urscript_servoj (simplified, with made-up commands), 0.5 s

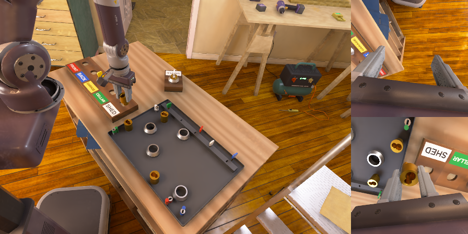R joints 41 24 44 107 -4 4 -9, 273 -372 953, -1 0 -100, 47 88 0, 34. L joints -24 10 25 115 0 30 25, 346 58 1100, 0 0 -100, 0 100 0, 94. Torso joints 852. Base. Camera -358 -466 1555, 64 -13 -76, -11 -99 7
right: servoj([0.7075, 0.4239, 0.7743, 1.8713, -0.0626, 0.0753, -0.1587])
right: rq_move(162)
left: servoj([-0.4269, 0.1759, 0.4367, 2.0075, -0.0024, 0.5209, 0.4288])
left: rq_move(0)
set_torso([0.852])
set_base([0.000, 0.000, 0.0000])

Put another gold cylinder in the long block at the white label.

right: servoj([0.5209, 0.6532, 0.7191, 1.6253, 0.0128, 0.1494, -0.1873])
right: rq_move(194)
left: servoj([-0.4270, 0.1736, 0.4365, 2.0110, -0.0006, 0.5191, 0.4273])
set_base([0.000, 0.000, 0.0001])
